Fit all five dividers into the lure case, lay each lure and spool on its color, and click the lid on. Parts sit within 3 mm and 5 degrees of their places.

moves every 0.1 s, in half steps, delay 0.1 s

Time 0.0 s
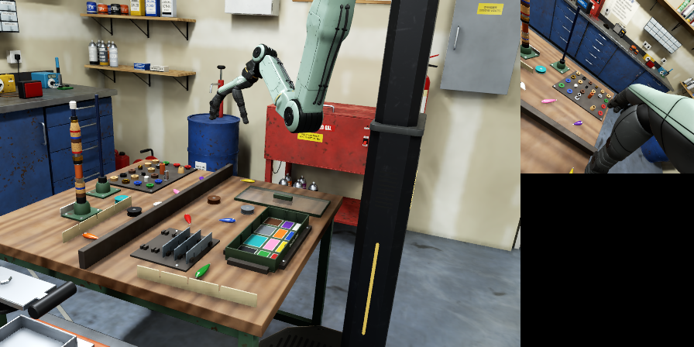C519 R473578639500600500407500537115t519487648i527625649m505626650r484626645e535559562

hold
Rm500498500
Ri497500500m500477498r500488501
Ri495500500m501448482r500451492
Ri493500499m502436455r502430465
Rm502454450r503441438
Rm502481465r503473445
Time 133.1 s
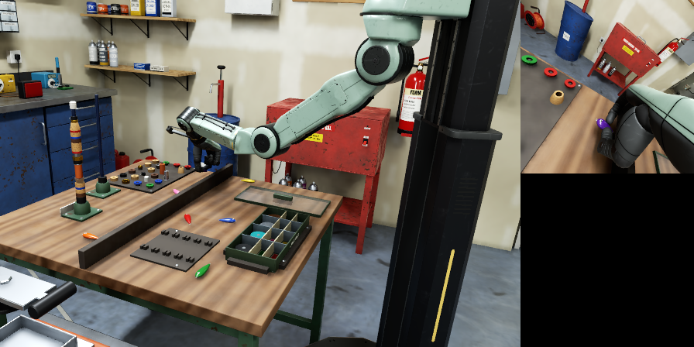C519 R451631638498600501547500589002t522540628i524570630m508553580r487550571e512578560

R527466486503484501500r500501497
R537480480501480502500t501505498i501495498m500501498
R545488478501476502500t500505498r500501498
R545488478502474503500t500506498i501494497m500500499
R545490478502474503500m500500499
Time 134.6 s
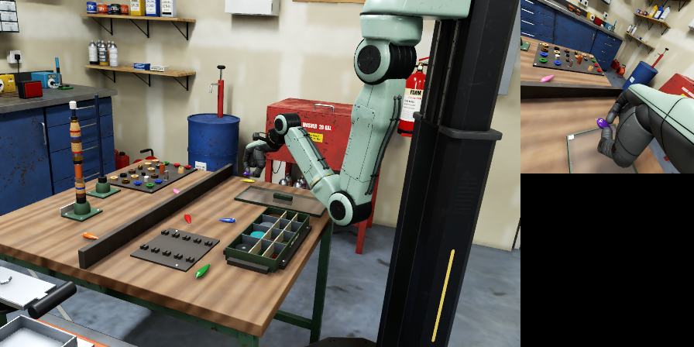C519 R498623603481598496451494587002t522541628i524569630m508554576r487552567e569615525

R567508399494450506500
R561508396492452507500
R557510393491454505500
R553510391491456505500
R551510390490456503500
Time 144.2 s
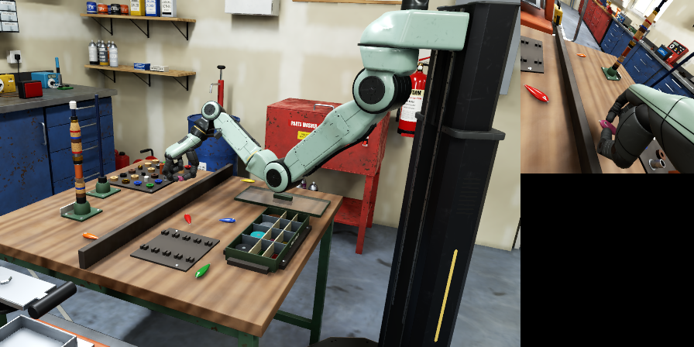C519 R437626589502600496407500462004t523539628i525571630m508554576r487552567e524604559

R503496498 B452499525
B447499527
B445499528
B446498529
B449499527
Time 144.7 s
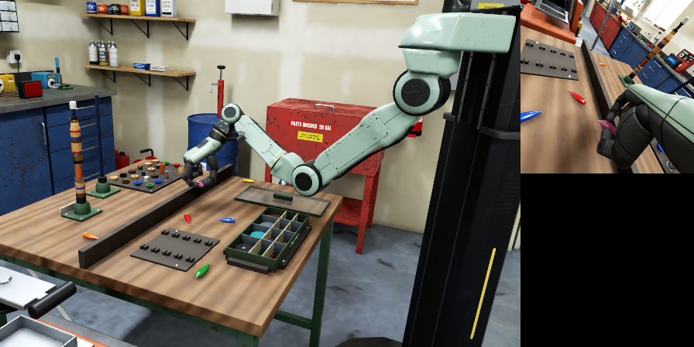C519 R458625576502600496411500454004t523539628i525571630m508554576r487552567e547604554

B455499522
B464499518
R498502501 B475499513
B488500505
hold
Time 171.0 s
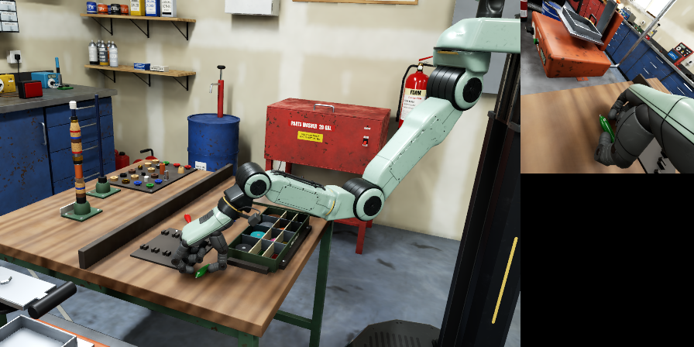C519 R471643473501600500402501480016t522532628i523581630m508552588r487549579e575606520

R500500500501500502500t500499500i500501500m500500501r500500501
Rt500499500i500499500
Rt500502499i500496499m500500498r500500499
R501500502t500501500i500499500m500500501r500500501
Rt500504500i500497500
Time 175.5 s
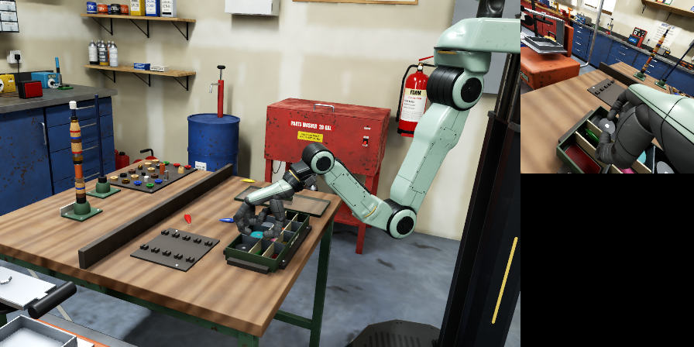C519 R503628499491596474401492507016t522532629i523580631m508553584r487548575e606627537

R462502565516440500500m500499505
R464500564517438501500
R463500567516438504500
R464502568515438505500
R466502567516438507500
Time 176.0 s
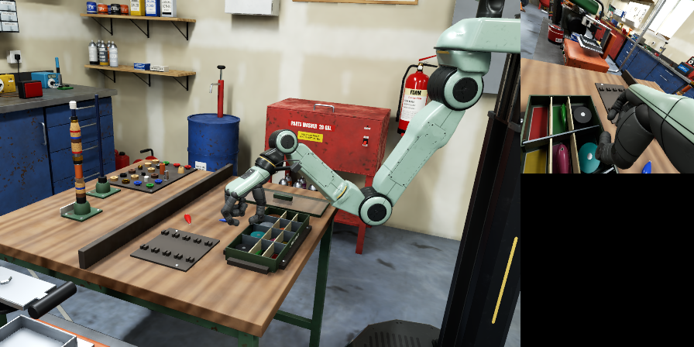C519 R494629517501599487413495450015t522532629i523580631m508552590r487548579e591621546

R466502567515438510500
R466502567513438511500
R466502567513438513500
R466502567511438514500
R471502564509442515500
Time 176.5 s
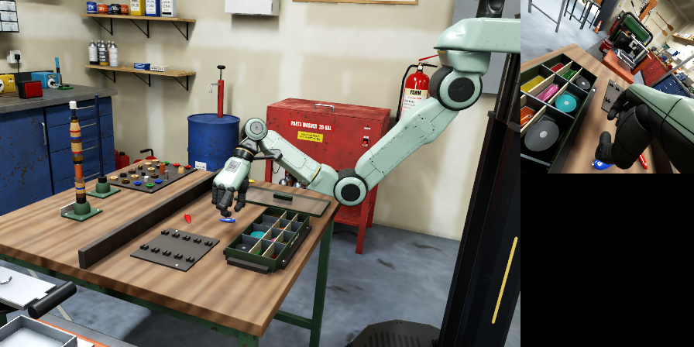C519 R483630538494600500462497407015t522532629i523580631m508552590r487548579e571608558

R474502558508448514500
R481512542506462510500
R488520526503478505500
R495518510502490503500
hold
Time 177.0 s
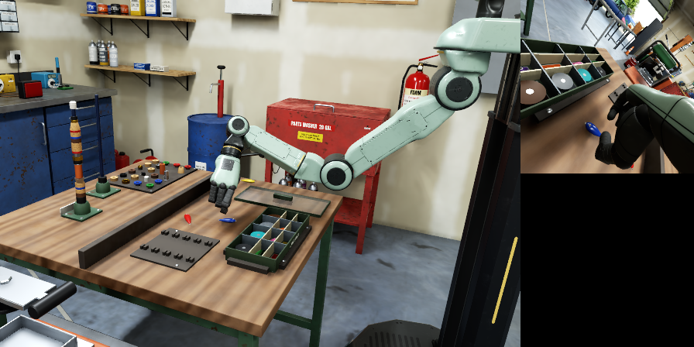C519 R479633548486599500492499400015t522532629i523580631m508552590r487548579e564601563

hold
R500500500500500500500
R500500500
R502502499
R511516498
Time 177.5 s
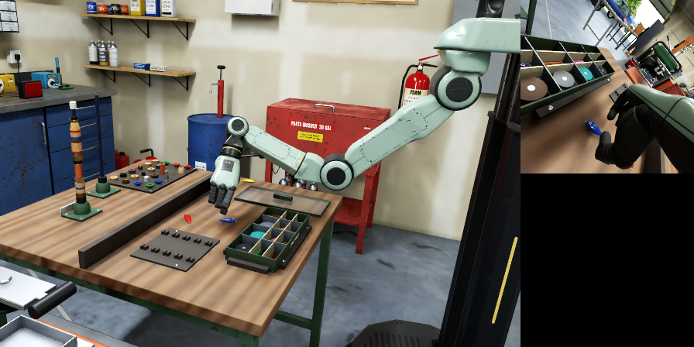C519 R478633548485599501493500400015t522532629i523580631m508552590r487548579e564601563

R522536498t500501500i500498500
R518544499500502500500i500498499
R509542499t500504499i500496499m500500498r500500499
R503526501t500502500i500499500m500501500r500500501
Rt500501499i500498499m499500500r500501500
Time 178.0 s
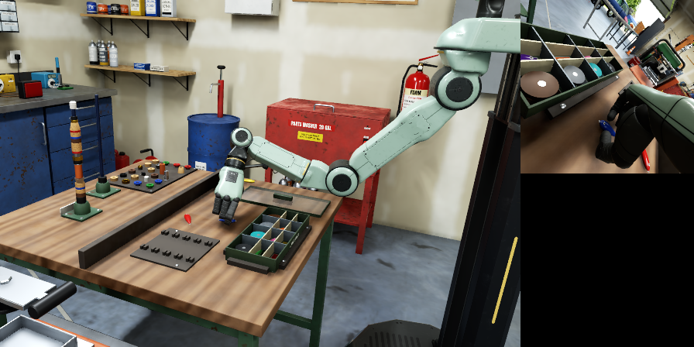C519 R482642548486599501492500400011t522535628i523577630m508552589r487548579e569606562

Rt500499500i500501500m500500501r500500501
R500500500t500502500i500497500
Rt500504501i500496501
hold
Rt500503500i500495500
Rt500502500i500495500
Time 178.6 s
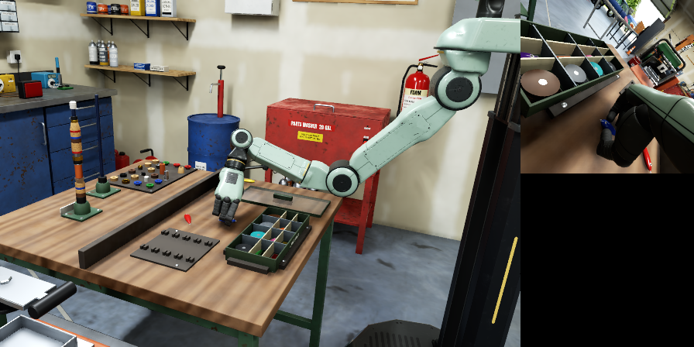C519 R482643548485599501492500400006t522538629i524574631m508552589r487548580e569606562

Rt500498499i500499499
Rt501501498i501498498m500500498r500500498
Rt501502498m500500496r500500496
Rt500504498i500497499
Rt500503499m500500496r500500496
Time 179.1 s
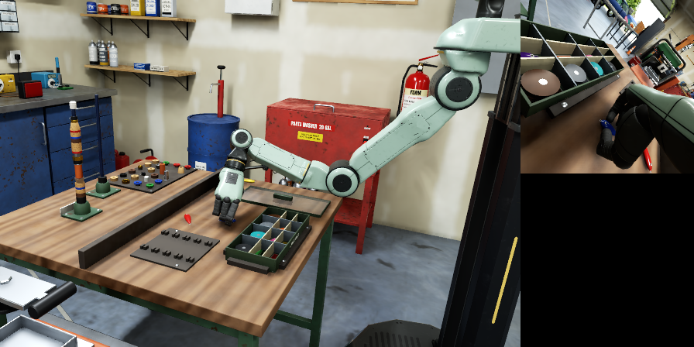C519 R482643548485599501492500400005t522538628i525572630m508553586r487548577e569606562

Rm500500496r500501497
hold
Rt500503499r500501498
R500488500
R502466499500502500500i501497499
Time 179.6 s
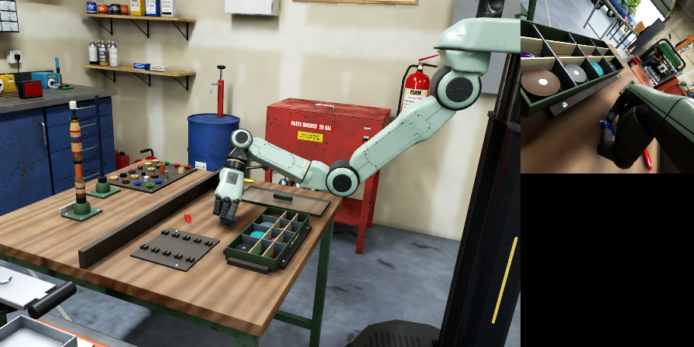C519 R482642548485599501492500400005t522538628i524571630m508553582r487550573e569606562

R513452494501514497500
R528456485499534494500
R543466479497550490500
R553476475494560490500
R554482474494562490500
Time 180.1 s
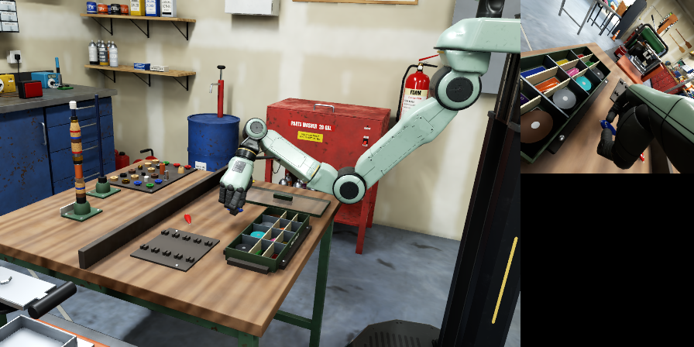C519 R489632544491600503464499407005t522538628i525571630m508553582r487550572e575611560

R554484474492564491500
R554484474492564491500
R557484475490562492500
R556484476490564495500
R556484476490564495500
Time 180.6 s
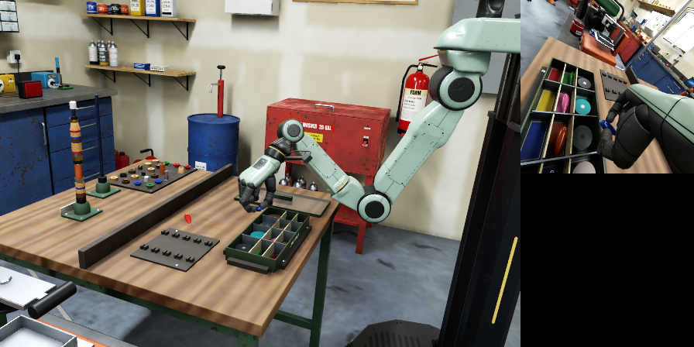C519 R505627537499600498417498444005t522538628i525571630m508553582r487550572e593623553

R557484475490562495500
R557484475489562497500
R558484477488564500500
R558484477488564500500t501504500
R554496477490560499500
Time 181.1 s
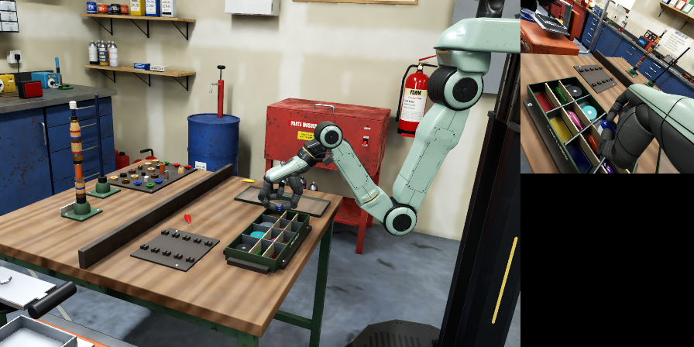C519 R520622530495599488400496503005t522538628i525571630m508553582r487550572e611629547

R548524478491552501500
R536548483494538501500
R518552491497520499500
R505544497
R500524500
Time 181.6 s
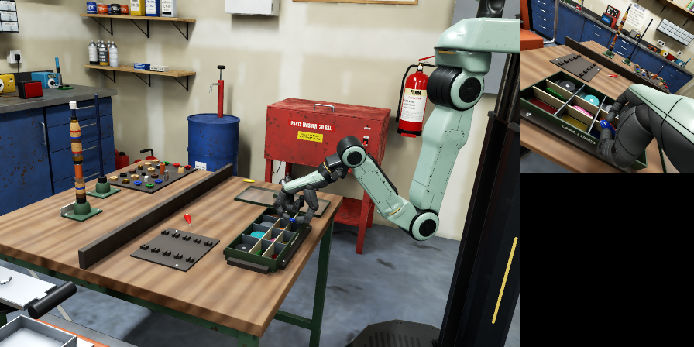C519 R530631526490598485408496538004t522539629i525571630m508553582r487550572e627632546

hold
hold
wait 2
R499500498
hold
hold
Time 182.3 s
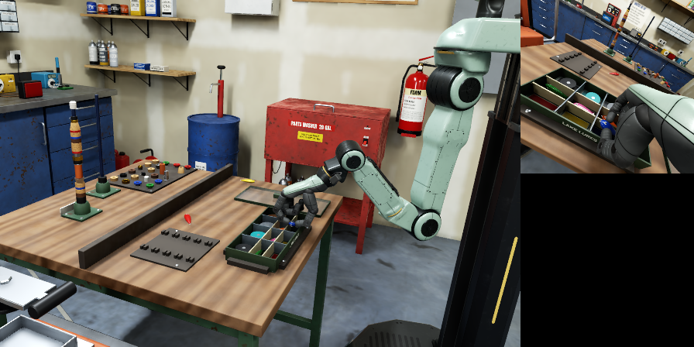C519 R529632526490598485407496538004t522539629i525571630m508553582r487550572e629632546

hold
R500498500t500501499i500499499
R500496500t500499500i500501500
hold
R500498500t500499500i500501500
R498494501t500499500i500501500
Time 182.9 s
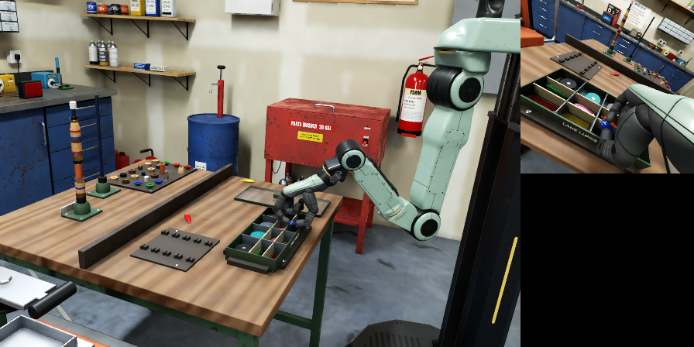C519 R529632526490598485407496538006t522538629i525573630m508553582r487550572e629632546

R497482511500496500500t500497500i500502500
R492472526503490501500t500494501i499507500m500500503r500499503
R482478548506480499500t500495500i499507500m500500505r500499505
R474494569510470497500i499505500m500500506r500499506
R470502581510466497500i499502500m500500504
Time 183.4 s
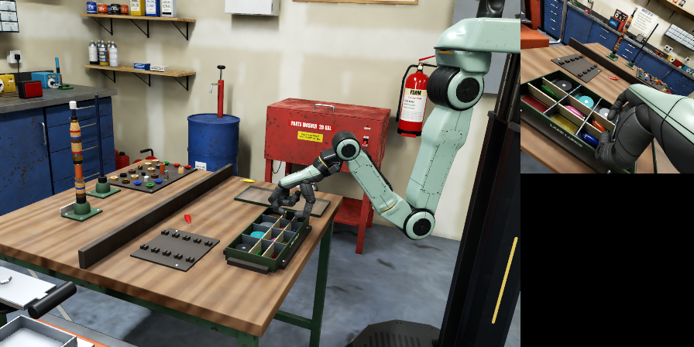C519 R527627533492599487404496527015t522532629i524579630m508552586r487548576e624632546

R470502586511464498500
R469500589511462498500m500500501r500500501
R466500595512460500500m500500501
R462500604513456502500
R462502612514454501500
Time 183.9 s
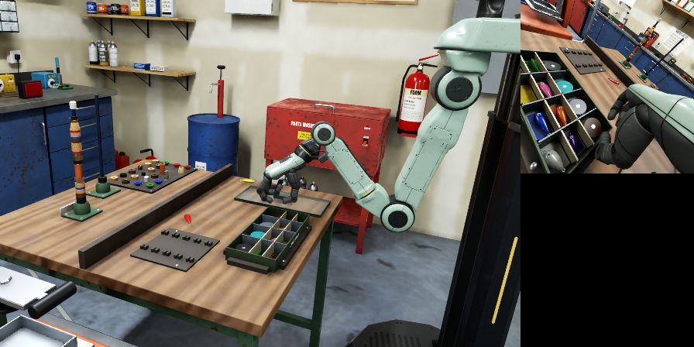C519 R518628559498600495401497489015t522532629i523581630m508552589r487548579e613629553

R461502614515452502500
R461502614515452505500
R461502614513452506500
R461502614514452508500
R463500613514452508500
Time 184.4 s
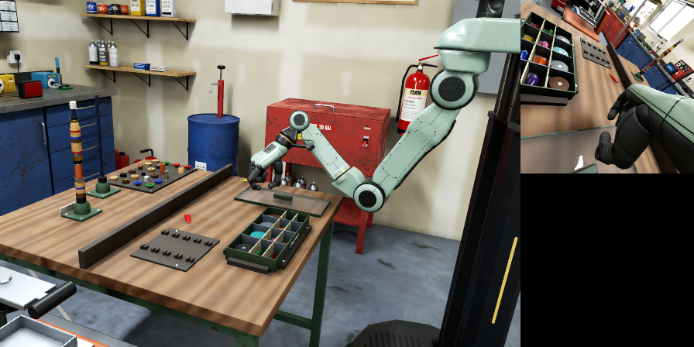C519 R508629591494600505416498446016t522532629i523581630m508552589r487548579e597622571

R466500609512454509500
R467502604511456510500
R469502596510460508500
R474500585508466509500
R476500580508468509500
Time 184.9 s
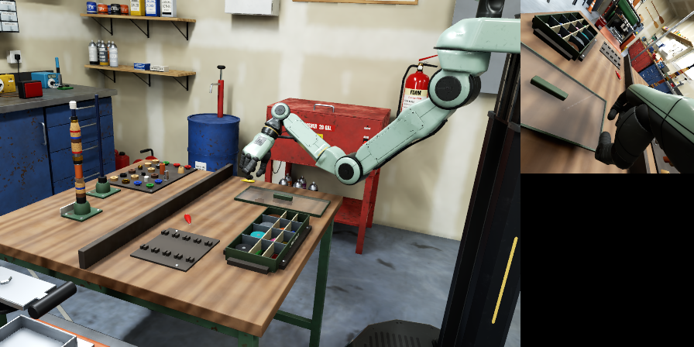C519 R498629622481598510448499415016t522532629i523581630m508552589r487548579e582603594

R478502572507470508500
R481500561504474507500
R484502554504478507500
R484502551504480507500
R487512540503484505500
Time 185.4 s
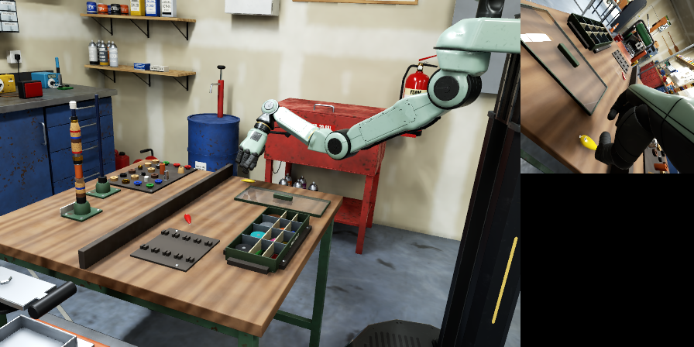C519 R492630637474596508469499405016t522532629i523581630m508552589r487548579e575589605

R490520530504488502500
R496516516503494501500
hold
hold
hold
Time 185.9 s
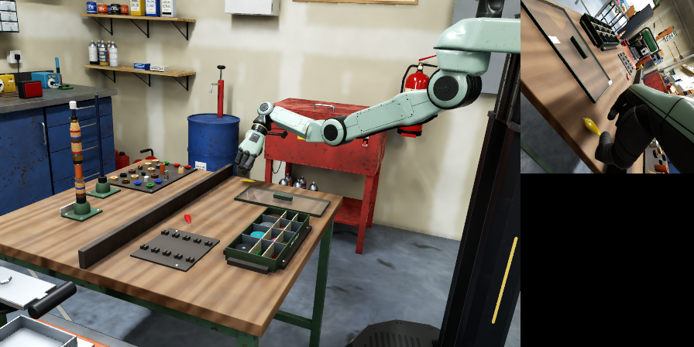C519 R491632643471596507476500403016t522532629i523581630m508552589r487548579e572579611

hold
hold
hold
R502500499
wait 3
R512520497
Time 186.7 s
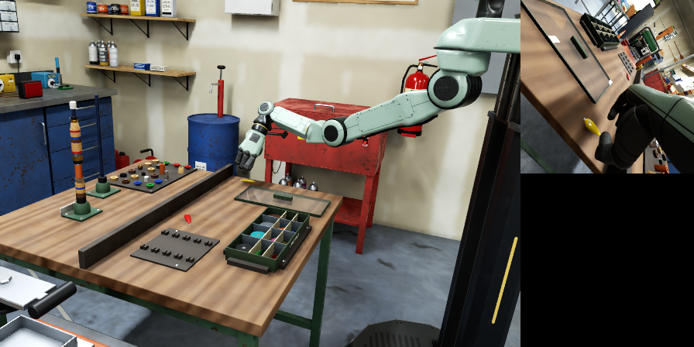C519 R491633643471596507476500403016t522532629i523581630m508552589r487548579e572579610

R520540495t500502500i500498500
R516548495500502500500t500501499i500499499
R506540499t500504499i500497499m500500498r500500499
R502524499t500502500i500498500m500500501r500500501
Rt500501500m499500500r499500500
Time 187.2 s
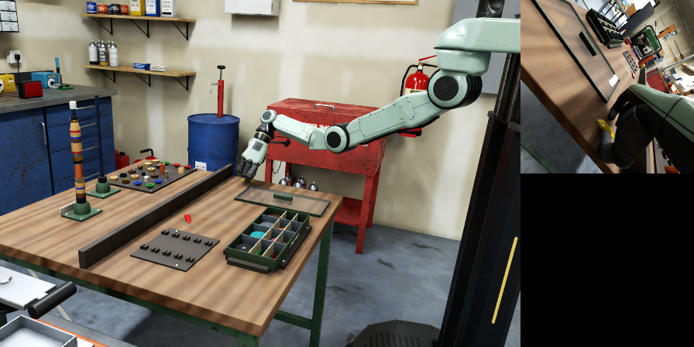C519 R494642642471596507475500403013t522534628i523579630m508552589r487548579e575585609

R500500500t500503499i500497499m500500497r500501497
Ri500497499r500500496
Rt501504498i501495498m500500496
Rt501504499i501496499m500500496r500500497
Rt500498502i500501502m500500504r500500504
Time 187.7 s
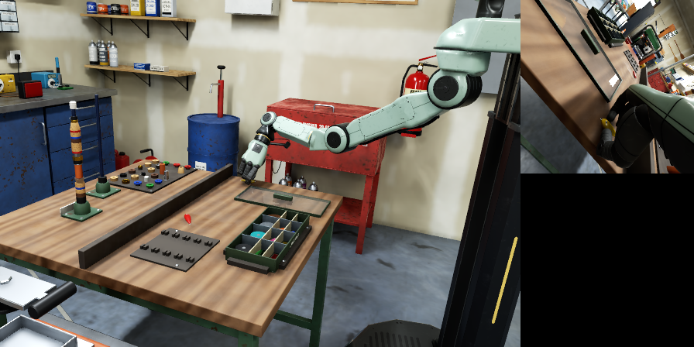C519 R494643642471596507475500403007t522538627i524575629m508552585r487548576e575585609

Rt499497502
Rt500499500i500500501m500500504r500500503
Rt500504498i500496498m500500497r500501497
Rt501506498i501494498r500500496
Rm500500496r500500496
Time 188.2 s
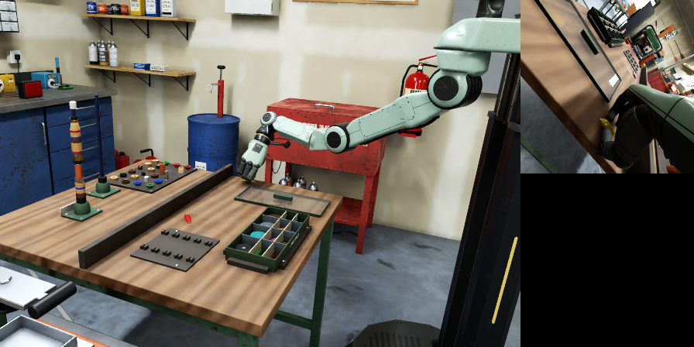C519 R494642642471596507475500403006t523538628i524573630m508552588r487549578e575585609

Rt500505499m500500496r500500497
Ri500496499m500500496r500500497
Ri500495498m500500496r500501497
Rt501505498m500500496r500501497
Ri501494498m500500496r500501497
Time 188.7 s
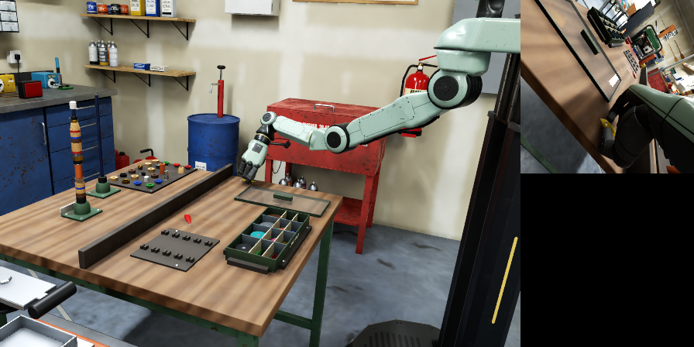C519 R494642642471596507475500403003t522540628i524572630m508552581r487549572e575585609

hold
R500498500m500501498r500501497
R501478497
R501460490500504500500
R504462472499510498500
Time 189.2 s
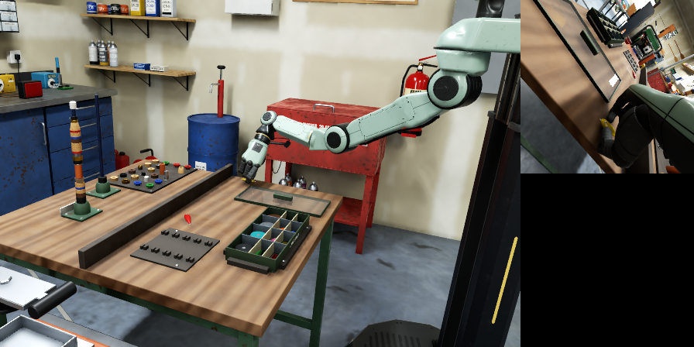C519 R494641642471596507475500403003t523540628i524572630m508553576r486551568e575585609

R510474454497516495500
R512480446497518495500
R511484437497522495500
R514488426496526493500
R516492418495528491500
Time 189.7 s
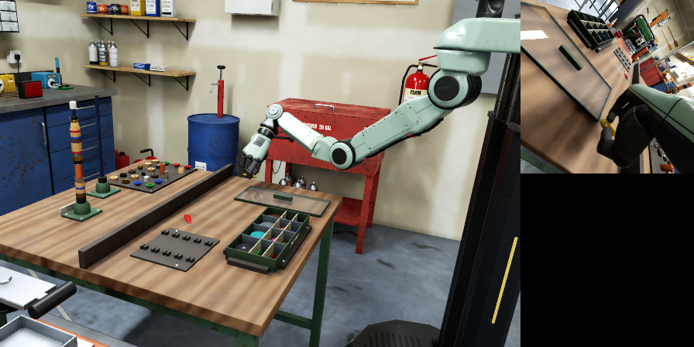C519 R496633630476597510461500408004t523540628i524572630m508553576r486551567e580598599

R517492408492532491500
R520492402490536492500
R522492393490538492500
R523490388490540492500
R524490385489542493500
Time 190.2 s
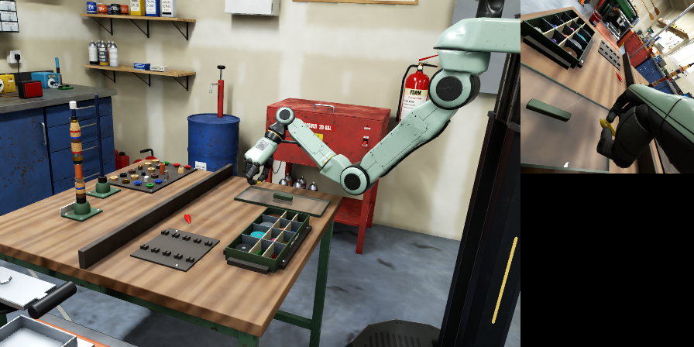C519 R503630601488599510431499428004t523540628i524572630m508553576r487551567e590617578

R524490385489542493500
R524490385487542494500
R524490385487542494500
R525490387487542494500
R525488387486542497500
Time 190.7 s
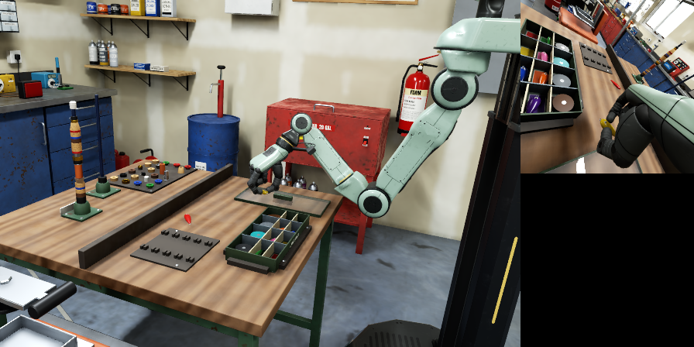C519 R509628572496600503409498458004t523540628i524572630m508553576r487551567e599624563

R525490387485542498500
R524490390486540499500
R525490394487538498500
R524490397488538500500
R525492401487536501500
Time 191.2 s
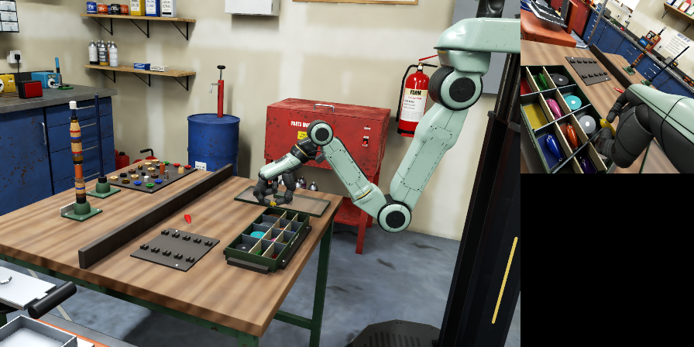C519 R516625541497600493400497496003t523540628i524572630m508553576r487551567e609629549

R524492404488534503500
R521492408489534502500
R519506416489532502500
R517530427491526501500
R512546451494518501500
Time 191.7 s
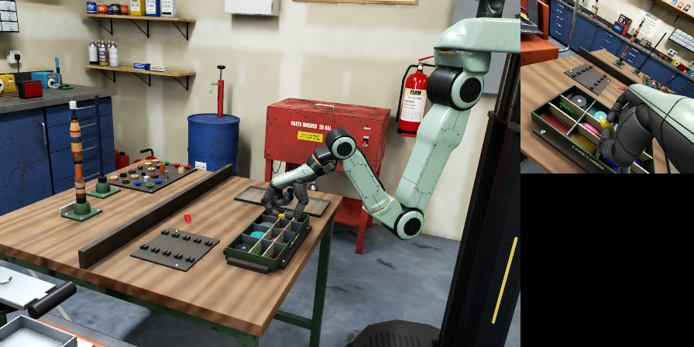C519 R521623515491598485405496530003t523540628i524571630m508553576r486551567e614630540

R505548478
R501534497
R501514502
R500502500
hold
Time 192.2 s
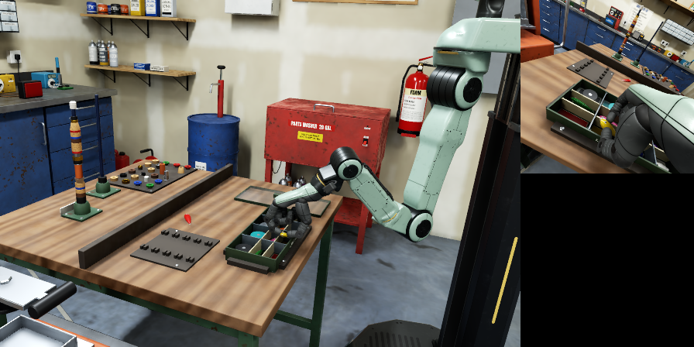C519 R523633508489598483407496538003t523540628i524571630m508553576r486551567e621631541

hold
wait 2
R498498501
hold
hold
Rt499505498m500501499r500501500
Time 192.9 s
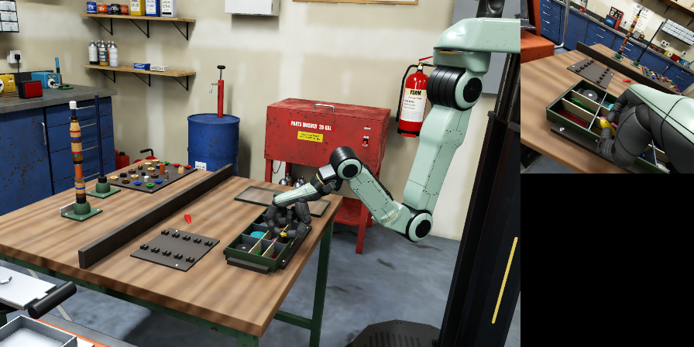C519 R523633508489598483407496537003t523540628i524571630m508553576r487551567e620631541

Rt500502499i501497499
R500498500t501500500i500499500m500499500r500499500
Rt501499500i500501500m500499501r500499500
R500496500t500499500
Rt500499500i500502500
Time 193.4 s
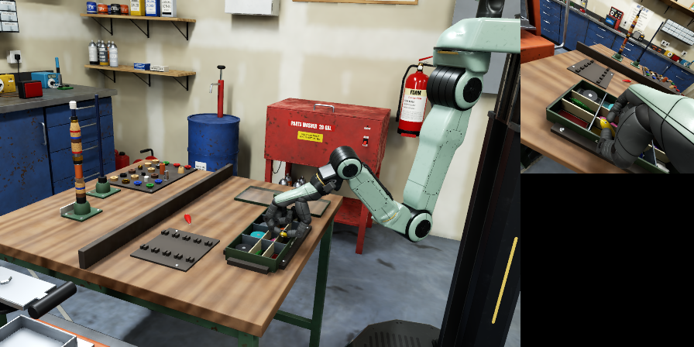C519 R523632509489598483407496537005t523539628i524572631m508553576r487551567e620631541

R499494503t500498500i500502500
R490482506502498499500t500494501i499506500m500499504r500499503
R473472514503494498500i499507500m500500507r500499506
R442480532508484498500m500500507r500500508
R414494547511476496500m500500508r500499507
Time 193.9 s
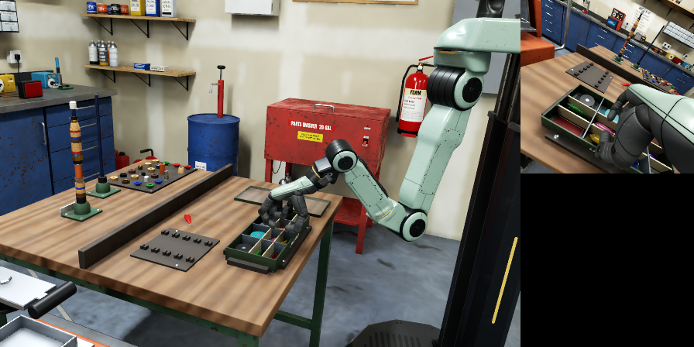C519 R519628511490598484406496534014t523533629i523579631m508552582r487549572e616630539

R396502556513474494500m500500506r500499506
R391502559514472496500
R390502562515470498500t499500500m500500502
R390502562513470499500r500500501
R392504561514472501500
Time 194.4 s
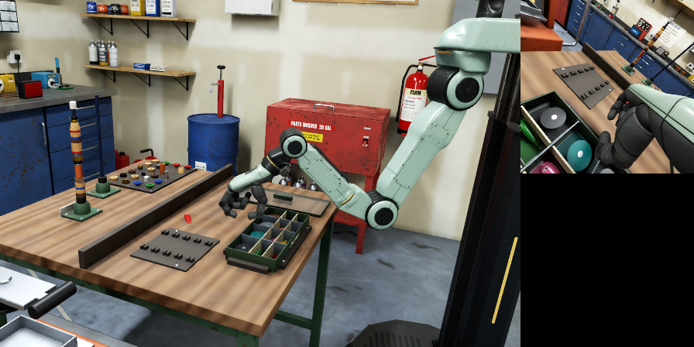C519 R490628527498600496400499507015t522532629i523581631m508552589r487549579e594623541

R391504559515472502500
R391502559515470502500
R393502560515472502500
R400504555514474503500
R412504548512476504500
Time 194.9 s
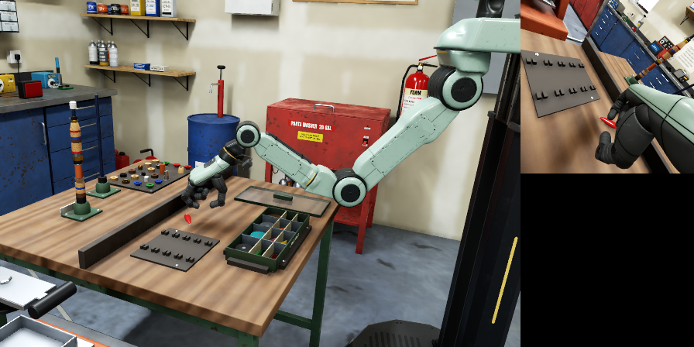C519 R461629544499600509402501480015t522532629i523581631m508552589r487549580e571609548

R439512534508484505500
R465520519505492504500
R485518507502496503500
hold
hold
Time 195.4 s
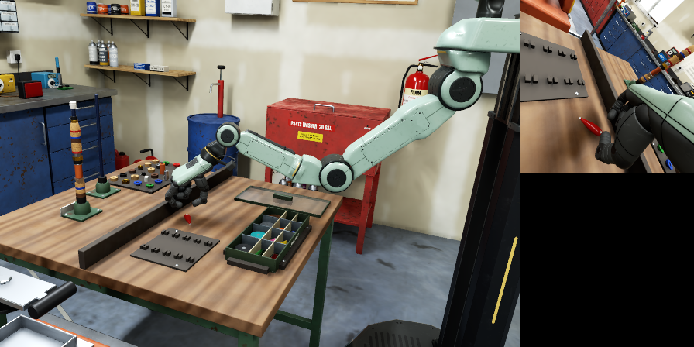C519 R449633551496599514405501469015t522532629i523581631m508552589r487549580e561599553

R500500500501500502500
R500504500
R499522498
R499542498500498500500t500502500i500498500
R501546497t500501499i500498499
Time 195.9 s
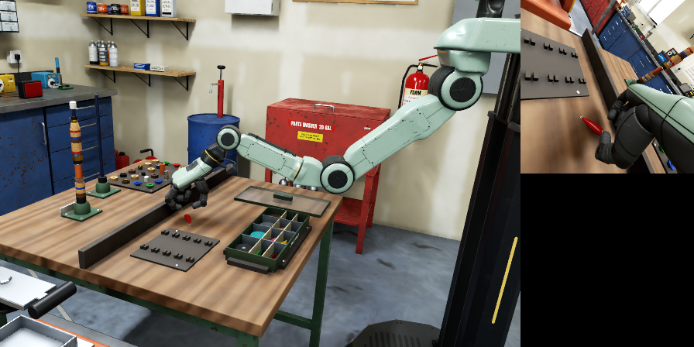C519 R449636551495599514405500469015t522533629i523581631m508552589r487549580e562600552

R500540500t501503498i501496498m500500498r500500498
R500522500t500500499i500499500m500501500r500499500
Rt500501500i500498500r500500499
R500498500501500502500t500503499i500497499m500500497r500501497
R500500500t500503499r500500496
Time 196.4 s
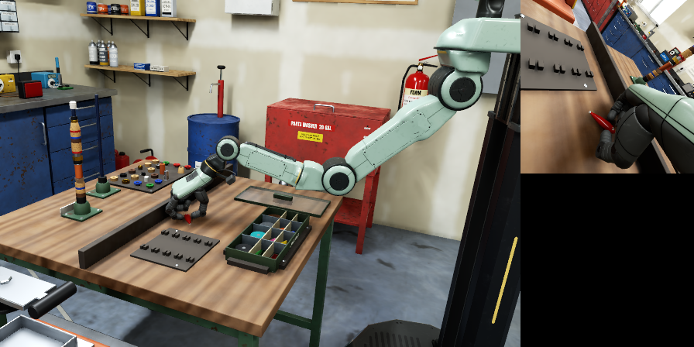C519 R449643551495599514405500468011t522535628i523577630m508553589r487548579e563601552

Rt501505499i501495499m500500496r500500496
Rt500500502i500499502m500500503r500499504
Rt500502502i500497502r500500505
Rt500498501i500501501
Rt500500499i500499499m499500500r500501500
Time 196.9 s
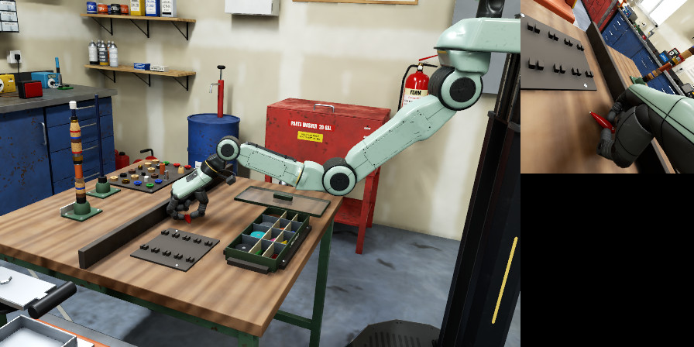C519 R449643551495599515405500468005t523538629i524573631m508552589r487548579e564602552

Rt500501498i500498498m500500496r500500496
Rt500504499i500496499
Rm500500496r500500496
Rm500500496r500500497
Rt500503499i500497499m500500496r500500497
